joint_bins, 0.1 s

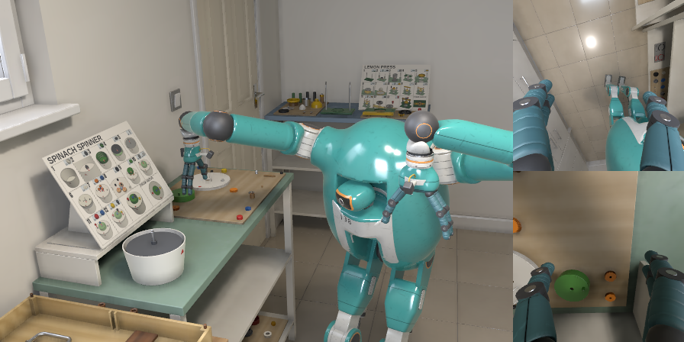R joints 123 47 104 106 72 79 40, 195 -630 110, -2 0 -100, 96 28 -2, 126, tips 0 -75 145, 12 74 147, -12 74 147. L joints 109 87 -57 117 -64 105 -28, 390 260 234, 0 0 -100, 0 -100 0, 126, tips 0 75 145, 12 -74 147, -12 -74 147. Torso joints 433. Base. Camera 1492 643 775, -75 -57 -33, -59 80 -5

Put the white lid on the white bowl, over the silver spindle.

126 141 129 121 127 125 122 255 128 128 128 128 128 128 128 128 128 128 128 128 128 128 128 128 255 128 128 128 128 128 128 128 128 128 128 128 128 128
